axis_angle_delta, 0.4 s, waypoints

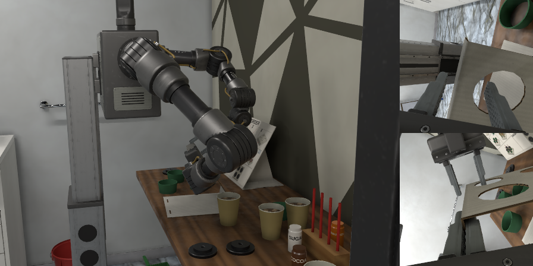R 277 -41 219, 18 98 4, 47 -5 -88, 2. L 312 96 218, -83 8 -55, 55 -5 -84, 52. Base. Camera -91 -1553 614, 24 95 -20, 97 -25 -1

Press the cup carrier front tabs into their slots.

right position: 0.0 0.0 0.0; rotation: 0.44 -0.89 -0.14 0.3; gripper: 0.0
left position: -1.1 0.0 -0.7; rotation: -0.90 -0.41 0.12 0.1
base: 0.0 0.0 0.0
